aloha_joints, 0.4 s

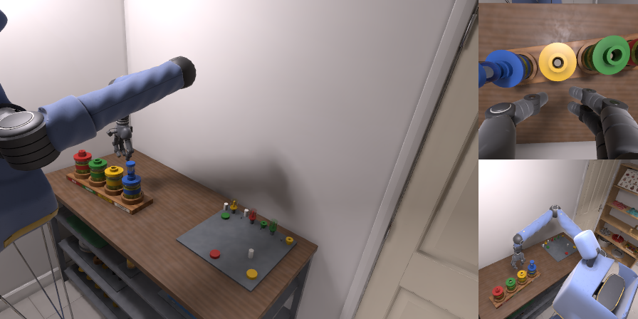R joints 106 13 -112 107 -67 9 107, 681 75 220, 1 3 -100, 25 97 3, 36, tips 0 -30 176, 15 29 178, -15 29 178. Torso joints 799. Base. Camera -346 -1066 951, 82 38 -44, 46 -88 10
[1.854, 0.235, -1.950, 1.861, -1.170, 0.165, 1.860, 0.24, 0.000, -0.030, 0.176, 0.015, 0.029, 0.178, -0.015, 0.029, 0.178, 0.799, 0.000, 0.000, 0.000]

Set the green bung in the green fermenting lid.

[1.859, 0.401, -1.991, 1.916, -1.175, 0.135, 1.856, 0.24, 0.000, -0.030, 0.176, 0.015, 0.028, 0.179, -0.015, 0.028, 0.178, 0.800, 0.000, 0.000, 0.000]
